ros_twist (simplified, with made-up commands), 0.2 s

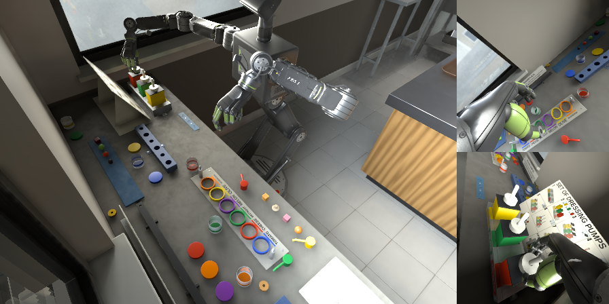R 488 -538 146, 0 0 -100, 62 78 0, 42, tips 15 18 125, 24 75 126, 6 74 126, -10 40 66, -21 39 60. L 423 331 346, 1 1 -100, -100 0 -1, 59, tips 15 -10 124, 24 -84 126, 7 -84 125, -10 -40 66, -21 -39 59. Base. Camera 814 931 962, -37 -57 -73, -84 54 1

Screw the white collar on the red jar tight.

right_twist: {linear: {x: 0.002, y: 0.000, z: -0.002}, angular: {x: 0.00, y: -0.04, z: 0.09}}
right_gripper: {position: 0.027}
right_thumb: {thumb_x: 0.004, thumb_y: -0.008, thumb_z: -0.004}
right_index: {index_x: 0.000, index_y: 0.011, index_z: 0.000}
right_middle: {middle_x: 0.000, middle_y: 0.011, middle_z: 0.000}
right_ring: {ring_x: 0.000, ring_y: 0.000, ring_z: 0.000}
right_little: {little_x: 0.000, little_y: 0.000, little_z: 0.000}
left_twist: {linear: {x: 0.000, y: 0.002, z: 0.000}, angular: {x: 0.00, y: 0.00, z: 0.00}}
left_gripper: {position: 0.059}
left_thumb: {thumb_x: 0.000, thumb_y: 0.000, thumb_z: 0.000}
left_index: {index_x: 0.000, index_y: 0.000, index_z: 0.000}
left_middle: {middle_x: 0.000, middle_y: 0.000, middle_z: 0.000}
left_ring: {ring_x: 0.000, ring_y: 0.000, ring_z: 0.000}
left_little: {little_x: 0.000, little_y: 0.000, little_z: 0.000}
cmd_vel: {linear: {x: 0.000, y: 0.000}, angular: {z: 0.00}}
